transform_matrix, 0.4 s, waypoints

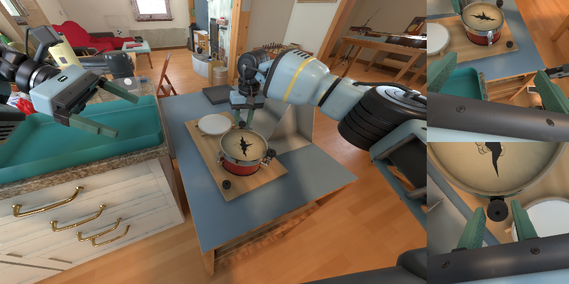R 661 -183 121, 1 1 -100, 2 100 1, 37. L 527 157 275, -6 -83 -56, -99 13 -10, 110. Base. Head -7 44. Camera 220 -11 454, 72 -9 -69, -13 -99 0
right matrix: -1.000 0.022 0.007 0.661 0.022 1.000 0.008 -0.183 -0.007 0.009 -1.000 0.121; gripper: 0.037
left matrix: -0.154 -0.987 -0.056 0.527 -0.548 0.132 -0.826 0.157 0.822 -0.096 -0.561 0.275; gripper: 0.110
base: 0.000 0.000 0.000
head: -0.131 0.764

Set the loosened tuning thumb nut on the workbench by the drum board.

right matrix: -0.575 0.818 0.006 0.660 0.818 0.575 0.006 -0.184 0.001 0.008 -1.000 0.121
left matrix: -0.154 -0.987 -0.056 0.527 -0.549 0.132 -0.826 0.156 0.822 -0.096 -0.561 0.275
